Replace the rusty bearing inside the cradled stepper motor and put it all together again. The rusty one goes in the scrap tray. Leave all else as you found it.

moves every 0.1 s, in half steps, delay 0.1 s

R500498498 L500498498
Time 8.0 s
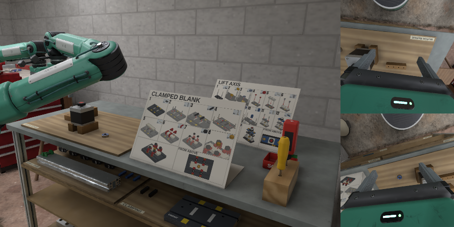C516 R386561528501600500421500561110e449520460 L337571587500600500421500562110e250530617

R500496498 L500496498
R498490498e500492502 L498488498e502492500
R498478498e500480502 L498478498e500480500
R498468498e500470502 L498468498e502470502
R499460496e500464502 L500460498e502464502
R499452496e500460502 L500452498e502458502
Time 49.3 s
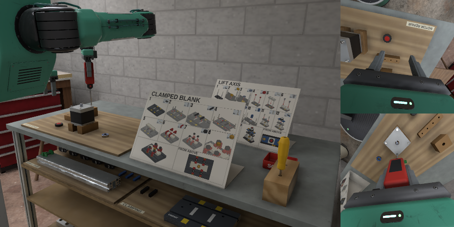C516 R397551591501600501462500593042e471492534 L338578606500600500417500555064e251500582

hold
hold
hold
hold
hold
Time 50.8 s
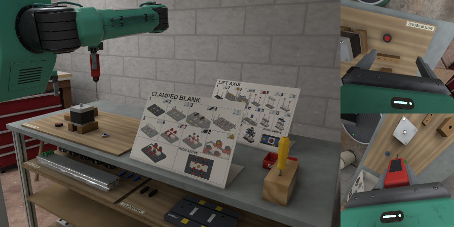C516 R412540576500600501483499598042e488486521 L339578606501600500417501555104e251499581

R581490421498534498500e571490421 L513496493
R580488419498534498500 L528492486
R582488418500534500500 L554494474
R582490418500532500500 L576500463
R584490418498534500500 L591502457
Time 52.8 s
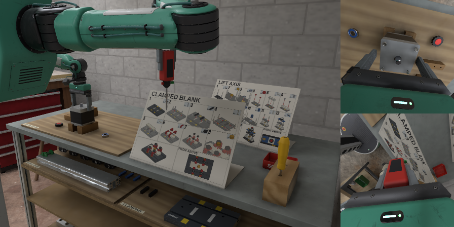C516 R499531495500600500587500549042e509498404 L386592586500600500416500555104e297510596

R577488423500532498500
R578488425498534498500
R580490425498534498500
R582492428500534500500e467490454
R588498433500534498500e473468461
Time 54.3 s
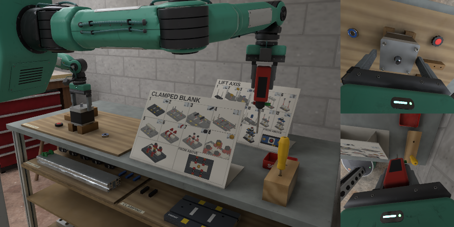C516 R576544458499600500593501464042e505497397 L386592586500600500416500555104e296510596

R604538489500528498500
R590552490500526498500
R572566494500520498500
R542568497500512498500
R516560498
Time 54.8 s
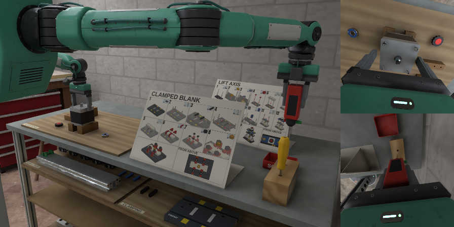C516 R597559456499600500584501446042e514498414 L386592586500600500416500555104e296510596

R502534500
hold
hold
hold
R496496501
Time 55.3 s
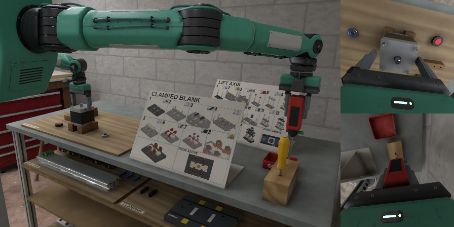C516 R598564456499600499584500446042e514498415 L386592586500600500416500555104e296510596

hold
L496498499
L493498497
hold
hold
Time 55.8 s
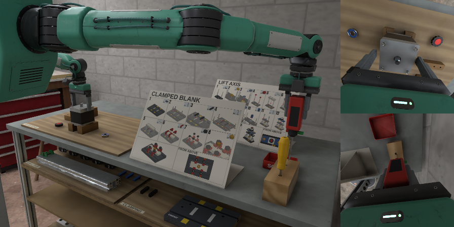C516 R598564456499600499584500446042e514498415 L385592586500600500416500555104e296510596

hold
R490512502500502500500 L496498501500500500466
R485528505
R488544503
R494552499
R496556499 L496492499
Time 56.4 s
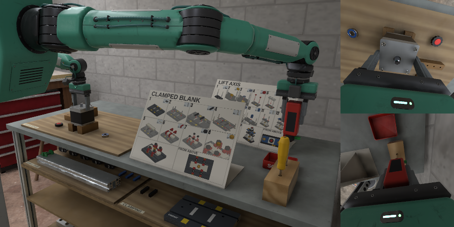C516 R596572457499600499584500445042e514499416 L385592586500600500416500555086e296510596

R496552499 L496486499
R496542499 L496482499
R496526499 L498482498
R496510499 L498486498
L498490498
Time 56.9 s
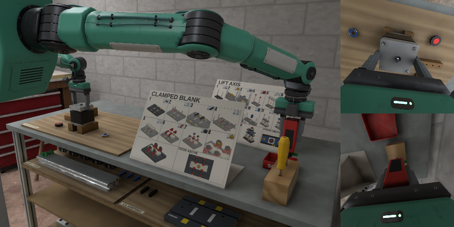C516 R596585457499600499584500445042e515501419 L385589586500600500416500555086e295508596

hold
hold
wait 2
R494494499
R492492502
R490492502
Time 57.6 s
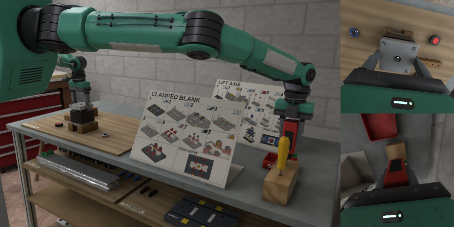C516 R596585457500600499584500445042e515501418 L385589586500600500416500555086e295508596

hold
hold
hold
R494496499500500502528 L498478498
L498456498
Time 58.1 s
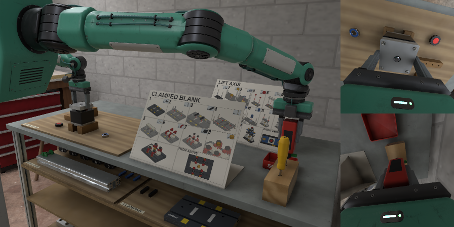C516 R596585457500600499584499445042e515501418 L385589586500600500416500555086e295508596

L498432498
R498492498 L496420499
R498466498 L497416503
R498436498e500496498 L490426510e490460500
R495406497e494486483 L477446528e477468497
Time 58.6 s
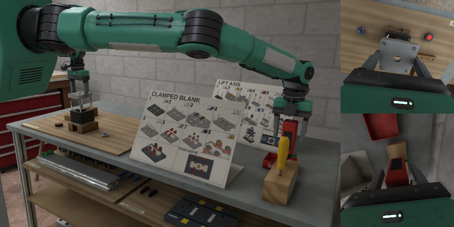C516 R596580457499600499584500445070e514500416 L385571587500600500417500555086e292498596

R492390500e494486481 L463468545e466482495
R483384508503496497500e490488475 L449486567e453494492
R468398521505490497500e488494472 L440494581e451500492
R443424539507484494500e485496460 L436496588e449500493
R422450554511478493500e477500452 L436498590e455500492
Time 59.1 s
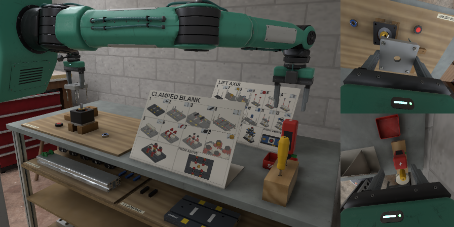C516 R591554461501600502586500449070e511497407 L373566603500600500417500555086e280496594

R409466561515474493500e475502452 L437510586e466504493
R406474564517474494500 L443526576
R403478569517472494500 L456550559
R403480569518472496500 L470574539
R403484569518472498500 L484594518
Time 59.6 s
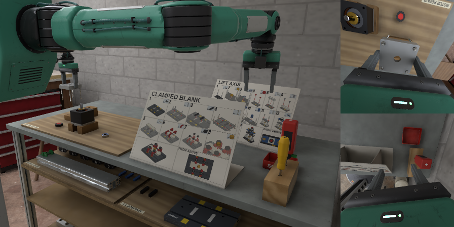C516 R565546479506598518596499473070e504497395 L359576623500600500416500555086e273501592

R402488567518472498500e490506484 L493602506
R400494567518472498500e493508489 L497604497e523546503
R400498567518472500500e499504494 L499598496
R399502570518472500500e502500502 L499582496
R404508564518474500500e505502505 L497570497
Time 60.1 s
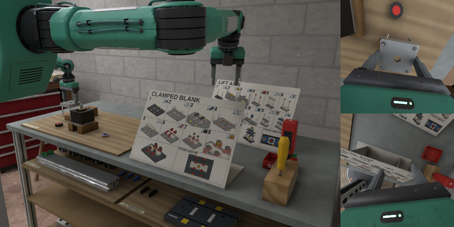C516 R543544495502595532600499496070e502498392 L359601624500600500416500555086e278513592

R418508555515478503500e508502508 L497550497
R437506541513484503500e508500510 L498534498
R464504522e508500508 L500516498
R487502505502496502500e505500505
R496500499e503500505
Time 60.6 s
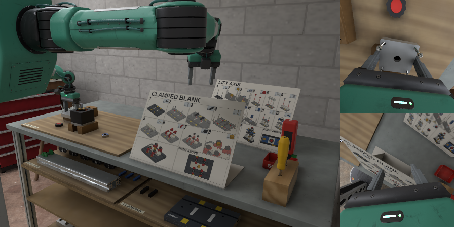C516 R527546506496591542600500510070e503498393 L359611624500600500416500555086e280517592

R498498498500500500500e503500503
Re503500503
hold
hold
hold
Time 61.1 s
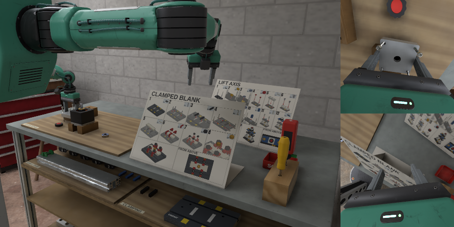C516 R527546506496591542599500510070e503498393 L359611624500600500416500555086e280517592

R498498498
R498500498
hold
hold
hold
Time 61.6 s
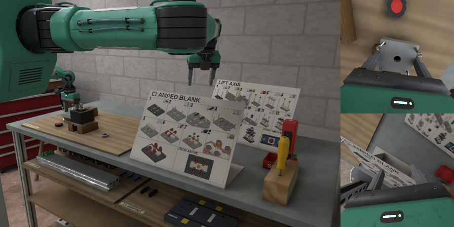C516 R527547506495591542599500510070e503498393 L359611624500600500416500555086e280517592

R472502514506492501500 L498502498500500500514
R448506532511484502500 L498496498
R423510550513478501500 L498472498
R407510560515476503500 L498440500
R397510564517474504500 L498412500
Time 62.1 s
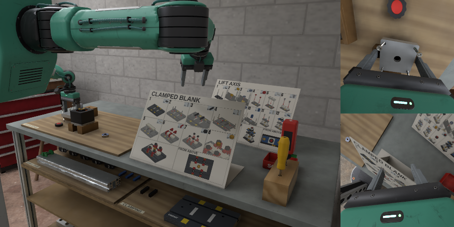C516 R515549514489588547597500522070e505497396 L359607624500600500416500555100e278514592

R399510561518474506500 L499398496
R397512564518472506500 L509394484
R401512563518472506500 L521406467
R399512563518472508500 L538432442
R399512563516474509500 L550462421e526480508
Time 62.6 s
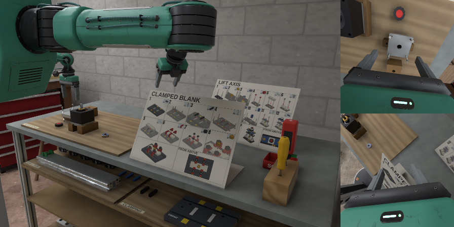C516 R489552531472578555589500546070e512498409 L362583620500600501416500555100e276504592

R399510561514474509500 L558486411e541490511
R399510561515474511500e531506592 L560496409
R399512561515472511500e528506598 L560500409
R401510561515474511500e522508600 L558500411500500498500
R400510559513474511500e517518603 L549516424
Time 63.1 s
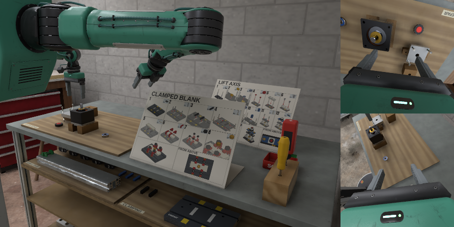C516 R463556547451568555575500566070e518500432 L378580597499600501416499555100e288503595

R400508557513474513500e511522604 L538530440
R416508547511478512500 L519546465
R436504537508484508500 L505550487
R465500518 L497534497
R486498503502498502500
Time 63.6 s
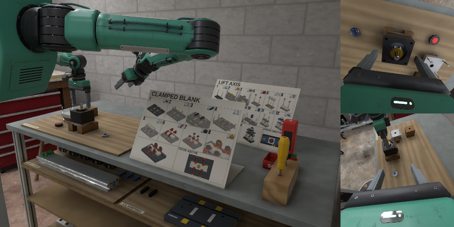C516 R441559560435558550561500579070e519505452 L385590586500600500416500555100e296509596

hold
hold
hold
hold
R498498500 L498500500
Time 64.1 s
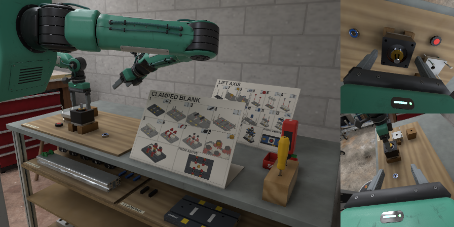C516 R441558560435557550561500579070e519505452 L385590586500600500416500555100e295509596

R498498500 L498500500
hold
hold
R472504512503492503500 L498498498500500500460
R445508529506484507500 L500498498500500500460
